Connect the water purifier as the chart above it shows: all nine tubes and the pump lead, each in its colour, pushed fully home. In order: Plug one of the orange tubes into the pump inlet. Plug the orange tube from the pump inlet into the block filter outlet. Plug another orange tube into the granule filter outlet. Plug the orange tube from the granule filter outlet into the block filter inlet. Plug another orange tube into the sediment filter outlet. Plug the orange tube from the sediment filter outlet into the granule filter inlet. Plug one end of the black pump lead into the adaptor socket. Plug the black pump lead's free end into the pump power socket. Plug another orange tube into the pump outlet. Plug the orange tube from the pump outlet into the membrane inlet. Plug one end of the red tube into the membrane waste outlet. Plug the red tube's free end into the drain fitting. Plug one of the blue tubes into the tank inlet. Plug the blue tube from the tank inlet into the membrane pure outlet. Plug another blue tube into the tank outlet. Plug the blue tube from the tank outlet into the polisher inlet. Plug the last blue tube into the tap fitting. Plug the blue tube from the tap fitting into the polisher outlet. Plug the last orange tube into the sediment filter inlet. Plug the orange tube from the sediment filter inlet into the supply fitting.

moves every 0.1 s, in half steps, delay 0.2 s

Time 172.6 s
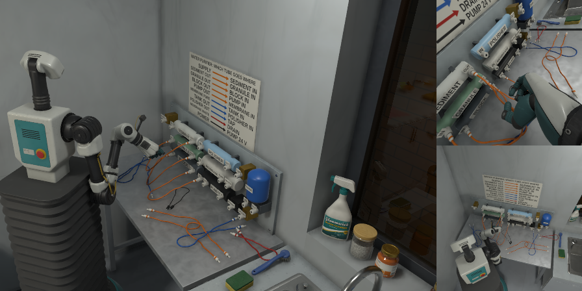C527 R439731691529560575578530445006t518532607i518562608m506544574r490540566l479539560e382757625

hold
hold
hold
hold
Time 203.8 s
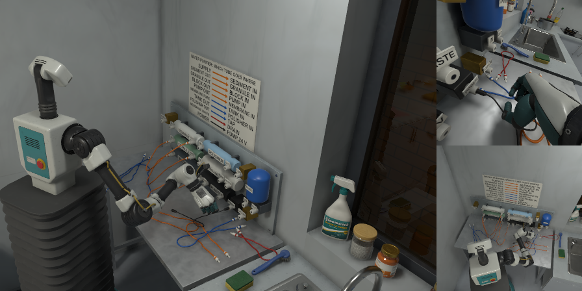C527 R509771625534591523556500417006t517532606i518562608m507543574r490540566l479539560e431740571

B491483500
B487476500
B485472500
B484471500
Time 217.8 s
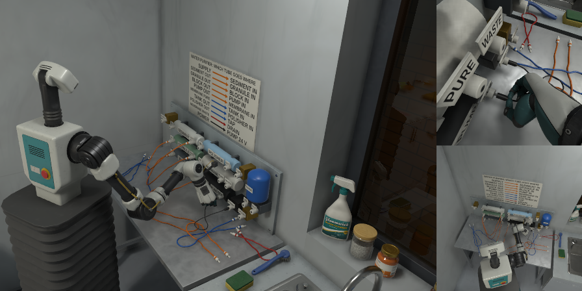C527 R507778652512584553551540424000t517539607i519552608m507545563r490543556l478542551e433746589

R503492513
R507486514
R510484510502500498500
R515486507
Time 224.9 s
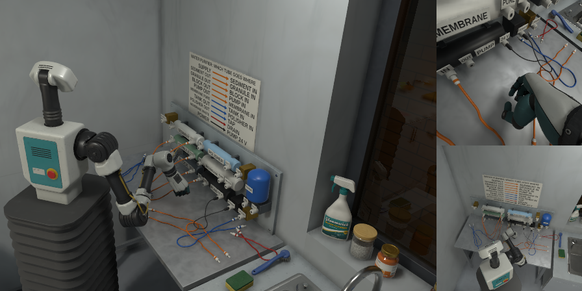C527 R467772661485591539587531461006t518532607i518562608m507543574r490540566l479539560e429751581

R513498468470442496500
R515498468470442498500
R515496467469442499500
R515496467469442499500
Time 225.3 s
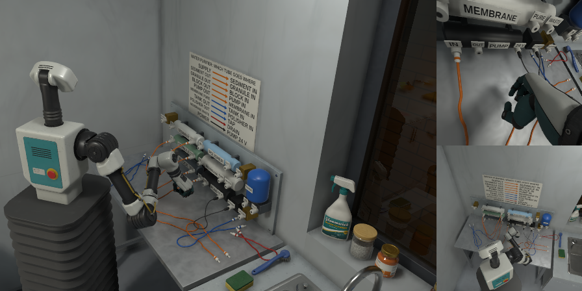C527 R470772653478597511597523495006t518532607i518562608m507543574r490540566l479539560e439746575

R516498465469444499500
R515498467469444501500
R516498465466444505500
R518498465466444507500
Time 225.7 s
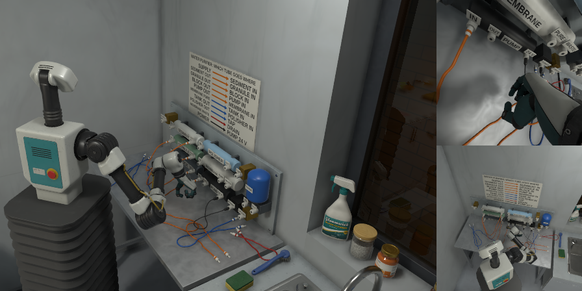C527 R474772645480596479592526530006t518532607i518562608m507543574r490540566l479539560e448740570

R518498463468444507500
R516500463469446510500
R517500461469446512500
R516500463468446514500
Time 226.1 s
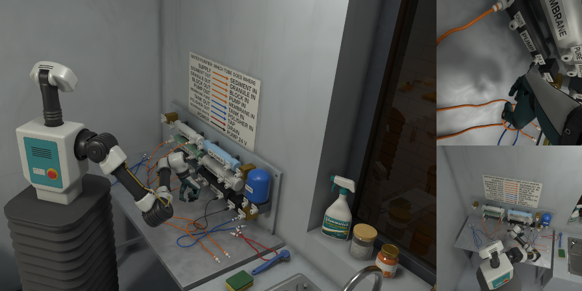C527 R479772634492584446568544559006t518532607i518562608m507543574r490540566l479539560e455733567

R517500461468444516500
R517500461469446520500
R519500459471448520500
R519500459471448522500
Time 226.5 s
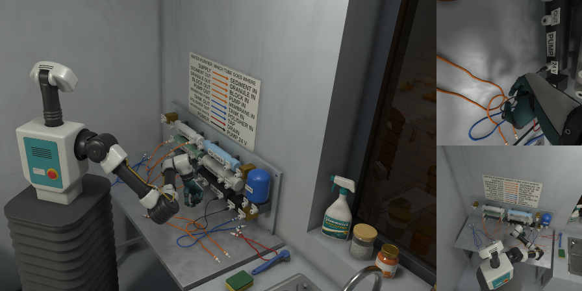C527 R484772625509569428534565568006t518532607i518562608m507543574r490540566l479539560e461726564

R517500459472448525500
R518500457471448529500
R518500457473448529500
R519500459475450531500
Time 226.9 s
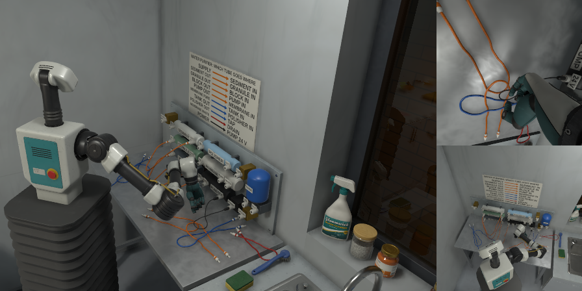C527 R489772616525558422500580560006t518532607i518562608m507543574r490540566l479539560e466719562

R520500457476450534500
R518500455478450536500
R518502453478452536500
R520502455479454538500
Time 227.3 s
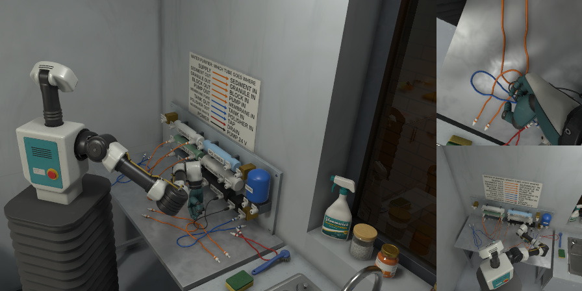C527 R494772607541551425462585537006t518532607i518562608m507543574r490540566l479539560e470711560

R520500455481456541500
R520500453482456545500
R519500451485458548500
R519500449489460551500
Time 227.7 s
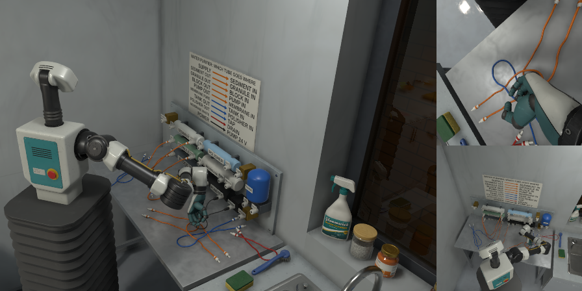C527 R499774597551554433431572506006t518532607i518562608m507543574r490540566l479539560e473704559

R521500449491462551500
R521502449497464553500
R521502451503468554500
R518502455507472553500
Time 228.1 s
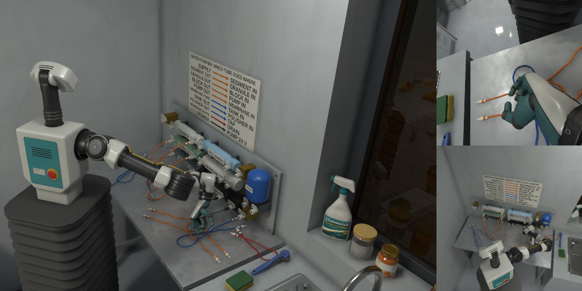C527 R503775587546568443411540477006t518532607i518562608m507543574r490540566l479539560e476694560

R514504462512478550500
R510502473514484540500
R504500482512488529500
R500498490508492518500
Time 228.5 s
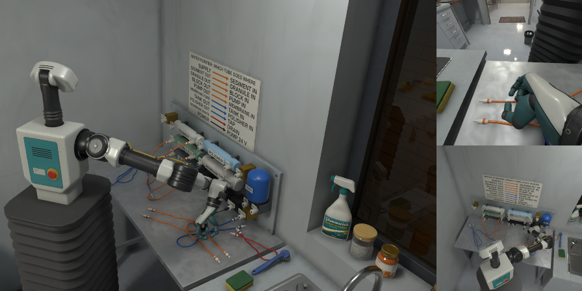C527 R507778578527585455408509461006t518532607i518562608m507543574r490540566l479539560e478690561

R497498495506496510500
hold
hold
hold
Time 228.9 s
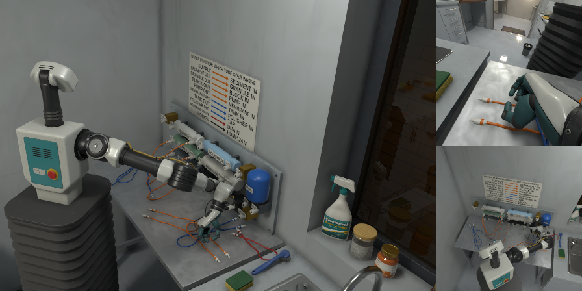C527 R507779577518591462410500457006t518532607i518562608m507543574r490540566l479539560e478689561

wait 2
R494494499
hold
R496492499
hold
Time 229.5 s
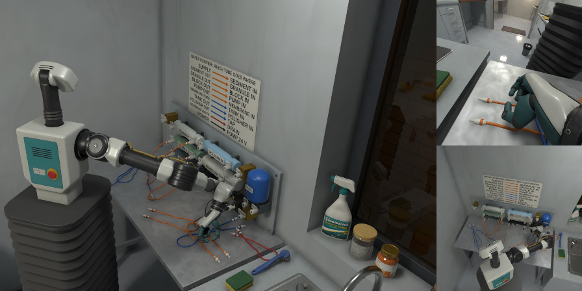C527 R507779577518591462410500457006t518532607i518562608m507543574r490540566l479539560e478688562

hold
R501504486
R508514473
R512524464
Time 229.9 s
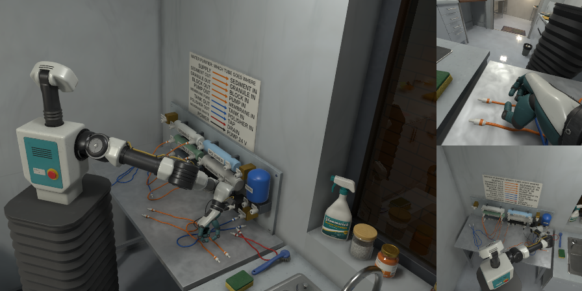C527 R507779577518591462410500457006t518532607i518562608m507543574r490540566l479539560e478688561

R514530462
R511536468500502500500
R507538479
R502532490
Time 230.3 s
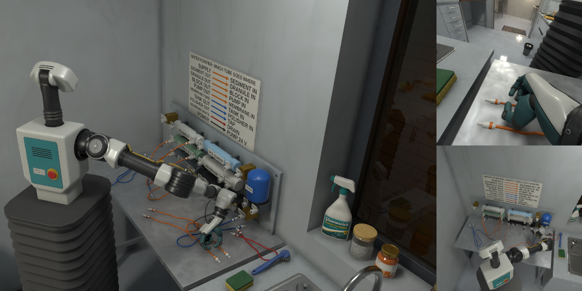C527 R511785569518591462410500457006t518532607i518562608m507543574r490540566l479539560e473700557

R498520498
R496506501
R496500501
hold
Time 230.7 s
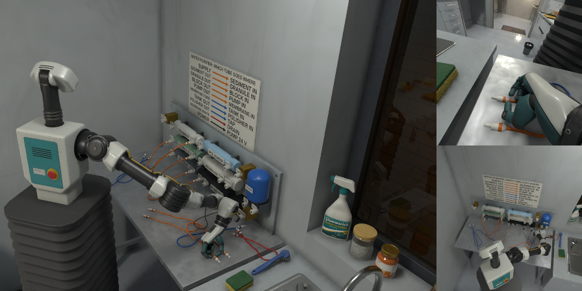C527 R512792567517591462409500458006t518532607i518562608m507543574r490540566l479539560e470710558

R498496500
Rt500504500i500495500
hold
Ri501495500
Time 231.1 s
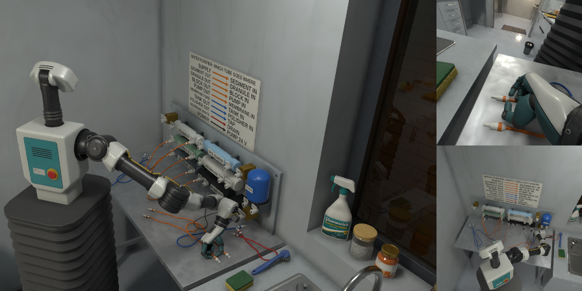C527 R512792567518591462409500458004t518533607i518561608m507543574r490540566l479539560e470710558

Rt500502500i501495500
Rt499500500i501495500
Rt500500498i500497498
Rt501506496i501493495m500500498r500500498l500500498
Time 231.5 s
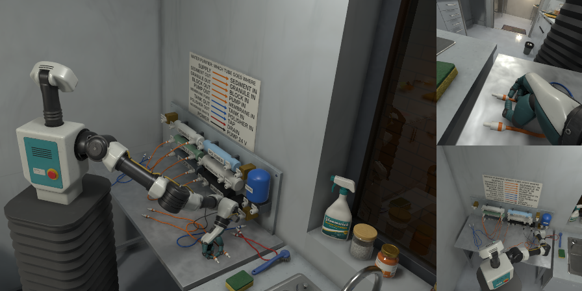C527 R512792567518591462409500458000t518535607i519555609m507543574r490540566l479539560e470710558

Rt501510495i502491494m500500497r500500497
Rt500506497i501494497m500500497r500500497l501500497
R498488502t500504498i500496498m500500497r500500497
R498480500m500500497r500500497l501501497
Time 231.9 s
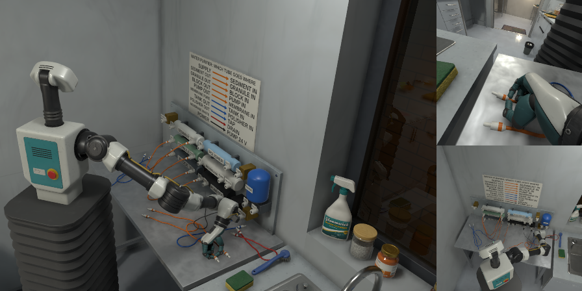C527 R512792567518591462409500458000t518536606i520554607m507543571r490540563l479539557e470710558

R498472500m500500497r500500497
R496468499m500500497r500500497l500500498
R496466499m500500497r500501497l500500498
R496468501m500500497l500500498
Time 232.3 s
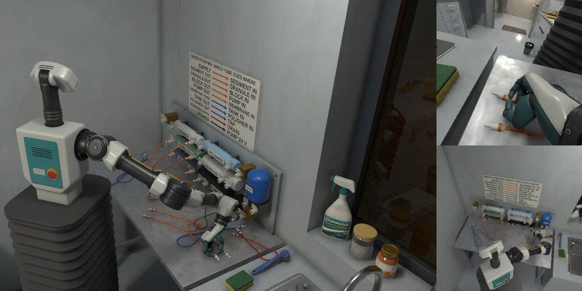C527 R512787567518591462409500458000t517536606i519554607m507544567r490540559l479540554e473703557

R498474502m500500497r500501498l500501498
R496480501m500501498r500501498
Rl500501499
Rm500501499r500501499l500501499
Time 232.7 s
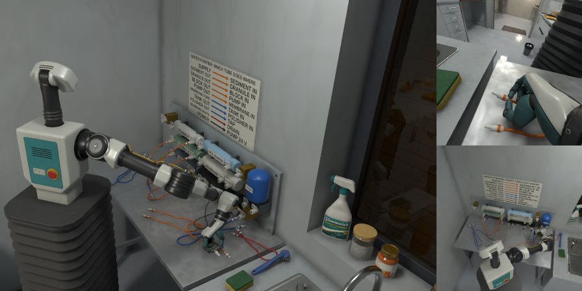C527 R512784567518591462409500458000t517536606i519554607m507544564r490541557l478541552e476693559

Rr500502499
hold
R496492499498500498500
R495482503490500492500
R492472510481500482500
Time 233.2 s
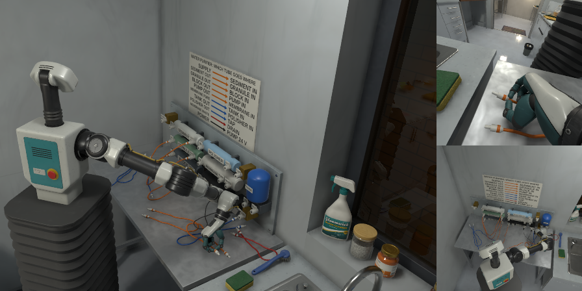C527 R512783567518590461409500458000t517536606i519554607m507545563r490543556l478542551e476692559

R482466525475502464500
R475464540474506449500
R469468548482512443500
R468474552492518441500
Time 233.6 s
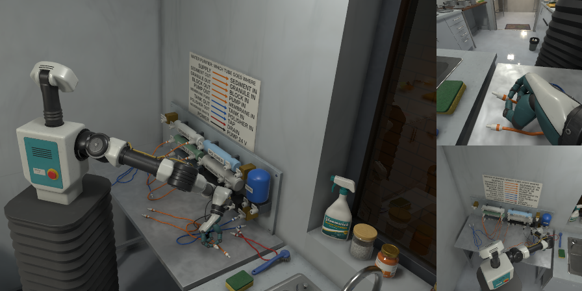C527 R509776573541573445411520459000t517536606i519554607m507545563r490544556l478542551e478688561

R470480553501524441500
R470484555509528441500
R470486553514530444500t501505498i501495498
R472488551518532447500i501496498
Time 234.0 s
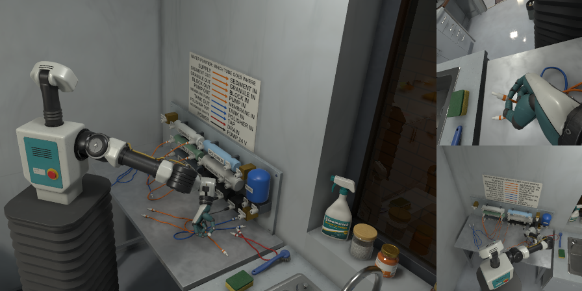C527 R504773583557554438420553473000t517536606i519554607m507545563r490544556l478542551e476692559

R472490551521536449500
R473490549522538454500t501506498i501495498
R475490548526538457500t501505498
R475492548528540457500
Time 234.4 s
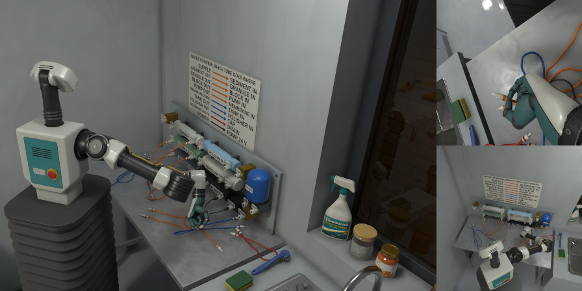C527 R499770593558543430442581501000t518536606i519554608m507545563r490544556l478542551e474701558

R475492548529542459500
R473494547531544462500t501506497i501494497
R476494546530544466500
R476494546532544468500i500495497
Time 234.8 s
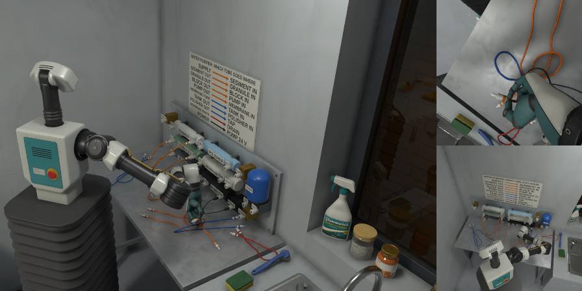C527 R493769603547543423473590534000t518536606i520553608m507545563r490544556l478542551e471707558

R476494544531544470500
R476494544533546470500
R476496544535548473500
R478494544534548475500
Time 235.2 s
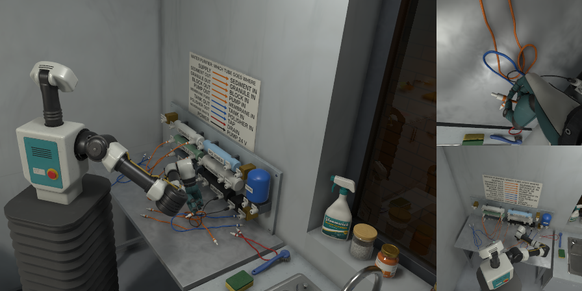C527 R487769614529555421514579560000t517536606i519553608m507545563r490544556l478542551e467716559

R477496542533548479500
R476496544535550479500
R477496542535550481500
R477496542536550485500
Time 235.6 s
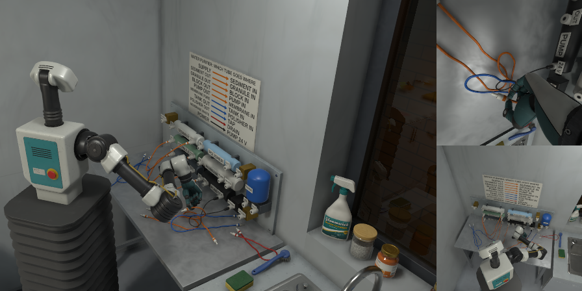C527 R482769623511571431549557566000t517536606i519553608m507545563r490544556l478542551e461725561

R477498540536552487500
R477498540536552487500
R477498540535552489500
R477496538535552491500
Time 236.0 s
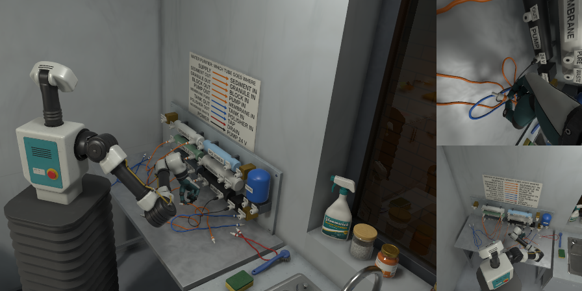C527 R477770631497585448574537556000t517536606i519553608m507545563r490544556l478542551e454733564

R478498536534554493500
R477498538534554495500
R477500538533554497500
R478500536533554499500
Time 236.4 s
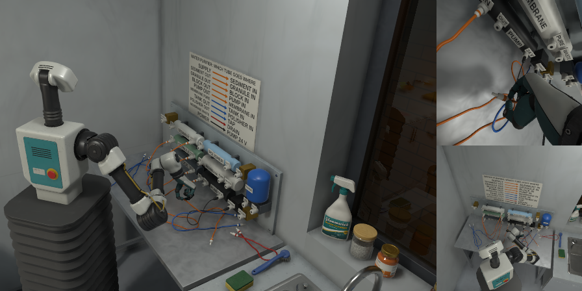C527 R473770640486596475593522530000t517536606i519554608m507545563r490544556l478542551e445742568

R478500536533554501500
R478498536533556501500
R478498536530556502500
R478500534530556504500
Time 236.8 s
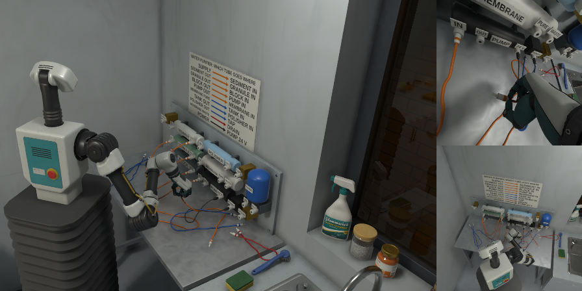C527 R468770649482598507598519495000t517536606i519554608m507545563r490544556l478542551e434749574

R478500534528556504500
R479500532526558504500
R481500533526558504500
R481500531524558503500
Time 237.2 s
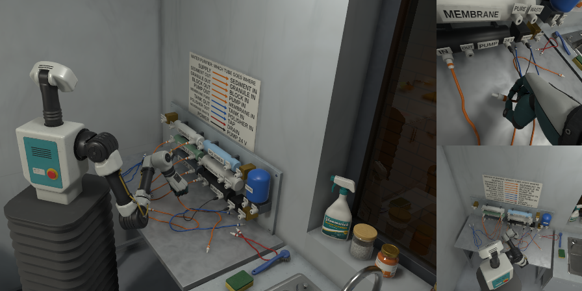C527 R464770657487593534588527460000t517536606i519554608m507545563r490544556l478542551e423754582

R482498527522556503500
R485498523520552502500
R488498516514542501500
R492498510510532500500
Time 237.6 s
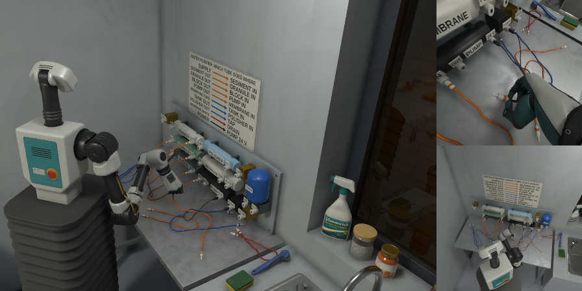C527 R461771664506585552561539431000t517536606i519554608m507545563r490544556l478542551e413755591

R495498505506520499500
R498498502502512498500
hold
hold
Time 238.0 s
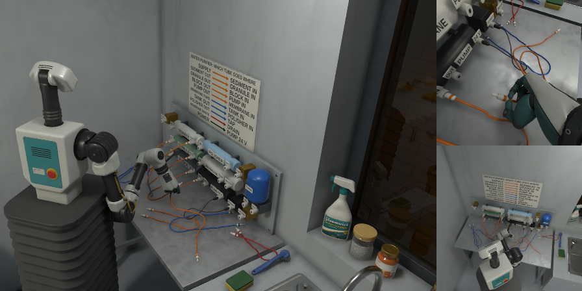C527 R461771665513583554552541425000t517536606i519554608m507545563r490544556l478542551e409756594

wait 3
R498498502
hold
R498498500
hold
hold
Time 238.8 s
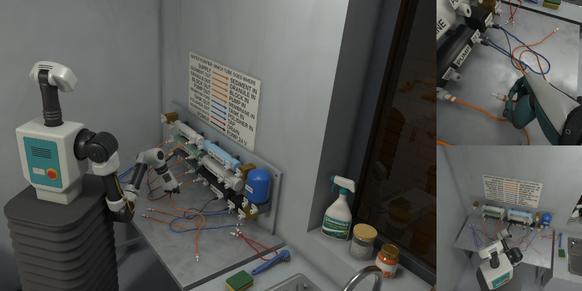C527 R461771665513583554552541425000t517536606i519554608m507545563r490544556l478542551e409756594

B500499501
B499498503
B498498503
hold
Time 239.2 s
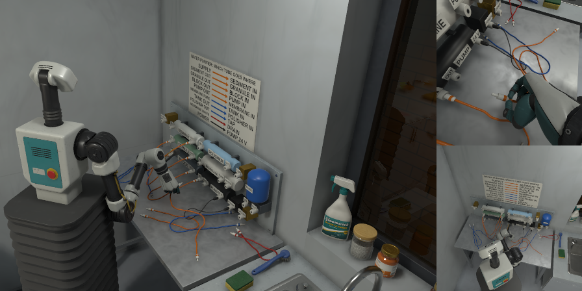C527 R461771665513583554552541425000t517536606i519554608m507545563r490544556l478542551e409756594

hold
hold
hold
hold
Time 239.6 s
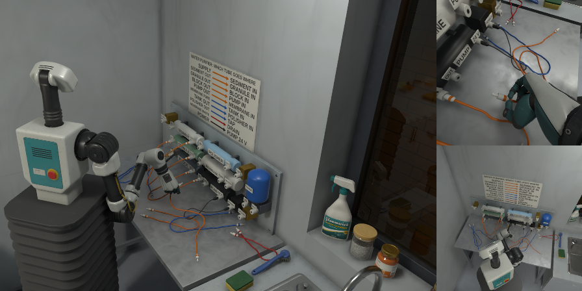C527 R461771665513583554552541425000t517536606i519554608m507545563r490544556l478542551e409756594

hold
hold
hold
R488480510510496502500
R475458521521492505500
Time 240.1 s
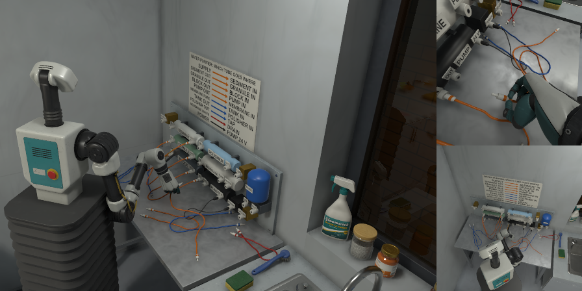C527 R461771665513583555552541425000t517536606i519554608m507545563r490544556l478542551e410756594

R460434532533486509500
R451420538541482511500
R450410542543480509500i501494497
R451408545543478509500t501507497i501493496
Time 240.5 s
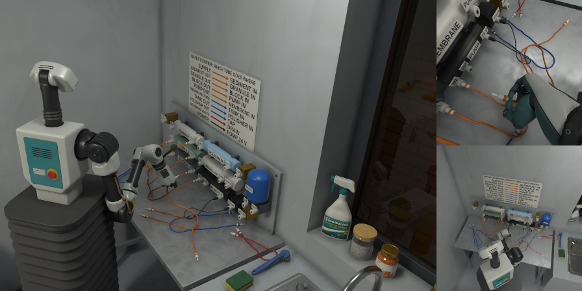C527 R453758672503570572556559441000t517536606i519554608m507545563r490544556l478542551e407756595

R453408545541476509500t502509496i502492495
R453406545539476509500i502491495
R454408543538476506500t502511495i502490494
R449408544538476506500t501509495i500491494
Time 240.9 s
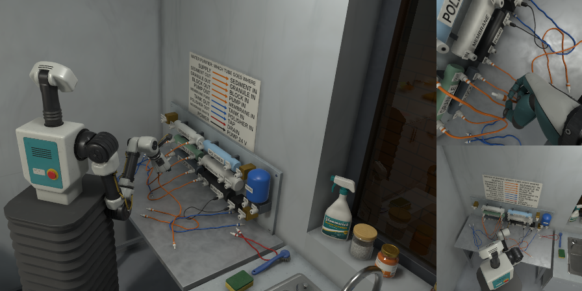C527 R443738682485545588559576471000t518537606i521553608m507545563r490544556l478542551e405755600

R447412546535474508500t501508496i500492495
R447412548533474507500t501507497i501493496
R447412546533474507500t501508496i501492495
R445412547531474509500t501507497i501493496
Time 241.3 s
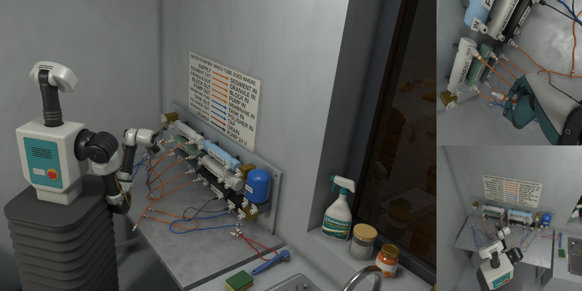C527 R430715694465516592556582507000t517537606i519553608m507545563r490544556l478542551e403752609

R445412547529474508500t502508496i502492496
R445412547529474508500t501507496i501493496
R445412547527474508500t501508496i500492495
R445412547527474508500t501510495i501491494
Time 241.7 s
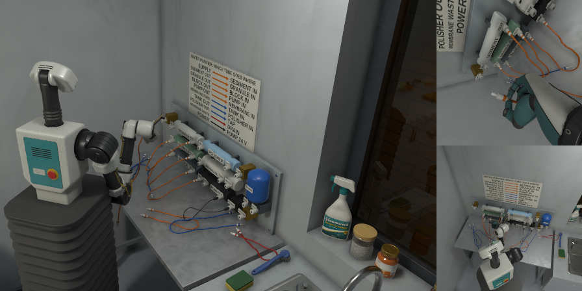C527 R420698702449497586548582532000t517536606i520553608m507545563r490544556l478542551e401747621

R442410549525474509500t502509495i502492495
R441410546523474509500i502491495
R439410546521474509500t502511494i502490494
R439412544519474508500t501512494i500489493
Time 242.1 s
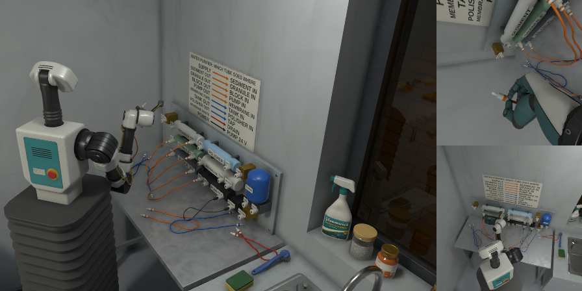C527 R407679712435479572535577554000t518536606i521553608m507545563r490544556l478542551e399739633

R437412544516474510500
R444414539514476509500
R471432522510486502500
R505458503505498497500
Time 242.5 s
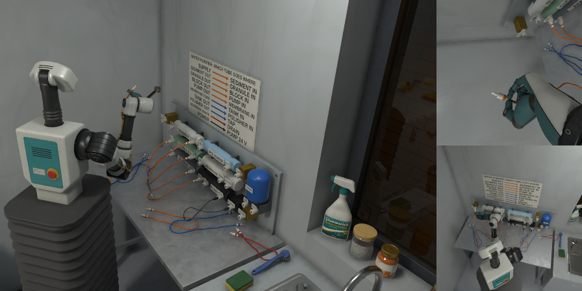C527 R394660722424466556518571568000t517537607i520553608m507545563r490544556l478542551e397728645

R544506479498512491500t501510494i501490494
R567546457492524488500t501507496i500493496
R575568449489530485500t501505497i501494497
R570570450487530485500t501507496i501493496
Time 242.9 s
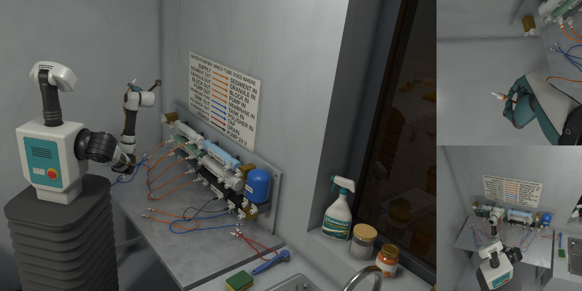C527 R402661719426470561526570566000t517537607i519553608m507545563r490544556l478542551e405729644

R565572455483528482500t501508496i501492496
R565578457480528479500t502510495i502491495
R562578458478526479500i502490494
R560580458476524478500t502512494
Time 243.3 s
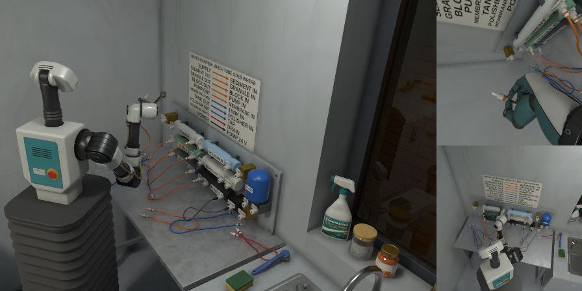C527 R418678709438487578548572550000t517536607i519553608m507545563r490544556l478542551e412739633

R560580458474524480500i502489493
R558580459473524482500
R560580460469522481500
R558578461467520481500
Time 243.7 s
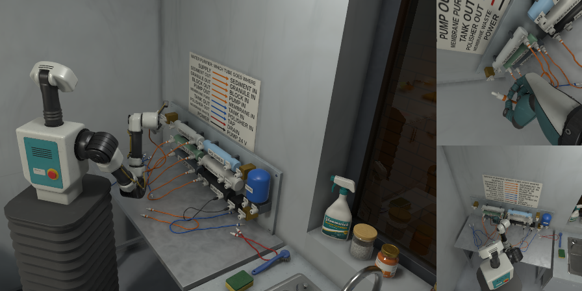C527 R432696701453511588566571526000t517537607i519553608m507545563r490544556l478542551e418745620

R558580459467522483500
R556580459468522487500
R553578452468524487500
R551578446470526489500t502510495i502490494
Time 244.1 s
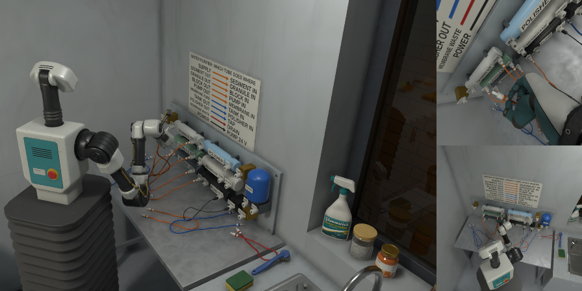C527 R448717691472539587577564496000t517537606i519553608m507545563r490544556l478542551e423749610

R539576435475530494500i502491495
R527572424482536498500t501508496i501492495
R520572418485542501500t501509495i501491494
R519576424485544503500t501510495i502490494
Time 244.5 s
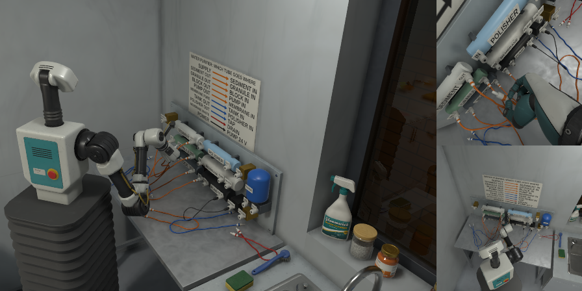C527 R456733679491553584575559471000t517537606i519553608m507545563r490544556l478542551e423752596

R526586455481538504500t501512494i501489493
R537594488477528503500t501512494
R548596517473518502500
R553594530472512504500t502511494
